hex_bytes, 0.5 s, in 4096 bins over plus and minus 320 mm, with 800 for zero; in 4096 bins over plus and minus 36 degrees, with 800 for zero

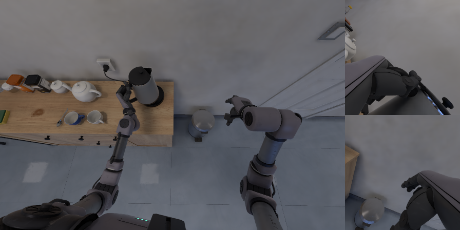R 271 546 231, 0 100 0, 20 0 98, 96, tips 15 -12 123, 26 105 124, 5 106 125, -16 106 122, -40 102 103. L -232 564 404, 40 -15 91, 91 17 -37, 0, tips 54 -57 103, 21 -41 67, 5 -40 64, -11 -37 59, -27 -36 55. Base. Camera 801, 0 93 37, 100 0 0

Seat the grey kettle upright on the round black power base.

8008008008008008000008008008008008008008008008008008008008008008007158408958F17B783FFFF800800800800800800800800800800800800800800800800800800
